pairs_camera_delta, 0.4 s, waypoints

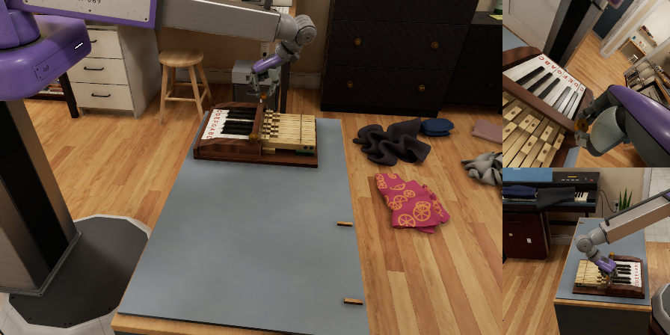R 39 -243 1195, 0 80 60, -99 -10 13, 17, tips 15 30 122, 24 63 123, 6 62 122, -8 29 64, -17 31 57. Base. Camera 663, 0 -79 -61

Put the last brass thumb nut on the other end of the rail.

position x=-1 y=-3 z=+17 rotation rx=+0.6 ry=-1.9 rz=-1.6 grip=-15 thumb thumb_x=+1 thumb_y=+9 thumb_z=-3 index index_x=-2 index_y=-4 index_z=-1 middle middle_x=+0 middle_y=-3 middle_z=-1 ring ring_x=+0 ring_y=-1 ring_z=-1 little little_x=+1 little_y=+0 little_z=+1 | base forward=+0 left=+0 turn_left=+0.0
